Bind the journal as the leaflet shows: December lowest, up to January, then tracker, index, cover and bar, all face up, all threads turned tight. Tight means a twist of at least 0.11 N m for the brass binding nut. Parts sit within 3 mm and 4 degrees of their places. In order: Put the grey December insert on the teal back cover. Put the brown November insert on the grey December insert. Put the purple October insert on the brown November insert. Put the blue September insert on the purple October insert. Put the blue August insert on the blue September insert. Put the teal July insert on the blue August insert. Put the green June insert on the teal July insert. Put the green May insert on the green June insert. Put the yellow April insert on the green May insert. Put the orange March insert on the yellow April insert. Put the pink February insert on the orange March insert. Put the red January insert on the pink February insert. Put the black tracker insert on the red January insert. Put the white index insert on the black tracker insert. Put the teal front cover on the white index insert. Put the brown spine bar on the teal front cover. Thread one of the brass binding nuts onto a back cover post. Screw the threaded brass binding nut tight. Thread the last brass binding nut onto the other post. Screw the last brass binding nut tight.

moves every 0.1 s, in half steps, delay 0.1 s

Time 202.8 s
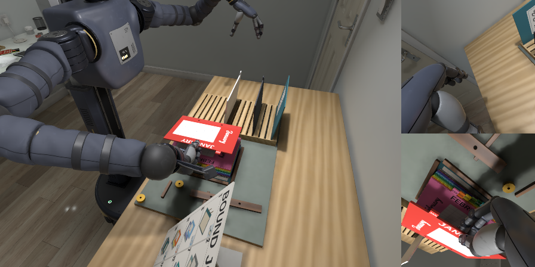C541 R492614369532509594493599492000t516540624i527552625m505553624r490540559l481535560e400561328 L545582510500600500404500529096t515512623i521394624m504394625r488393622l472396602e489578576

R500516500e507496500
R501512502
R500510503
hold
hold
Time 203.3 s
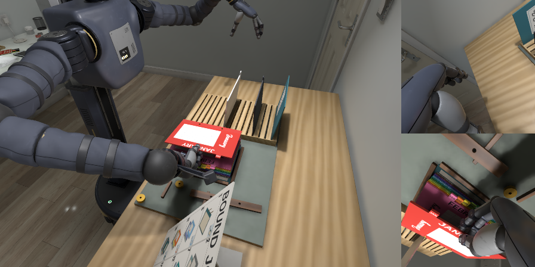C541 R492618369532509594493599492000t516540624i527552625m505553624r490540559l481535560e402561328 L545582510500600500404500529096t515512623i521394624m504394625r488393622l472396602e489578576

hold
R501500502496500501500t502518492i496491496m500492496l500500501
R501500504491500502500t500501500i500499500m500499500l500501500
R502500509484502502500t500499500i500502500m500502500l501500500
R502498509476502505500t500498500i500503500m500503500l501500500
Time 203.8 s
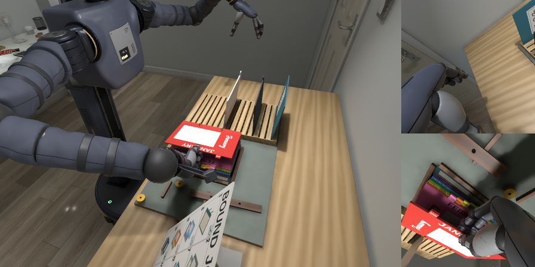C541 R492619369532513594493599489000t516538624i527552625m504553624r490540559l481535561e402561328 L545582510500600500404500529096t515512623i521394624m504394625r488393622l472396602e489578576

R503498508468500507500i500503500m500503500
R502500506464500509500
R500506500467500510500
R499514496472500509500
R497518492476500508500
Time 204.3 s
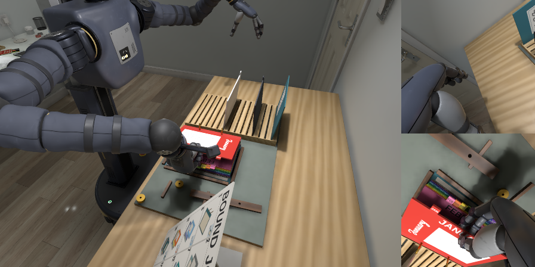C541 R492620370531540587486592463005t516536624i527556626m504557625r490540559l481535560e403558328 L545582510500600500404500529096t515512623i521394624m504394625r488393622l472396602e489578576

R496514488482500506500i500500499
R494508482490500503500
R490500477
R490480477m500499500
R495464484i499501501r500500502l500501500
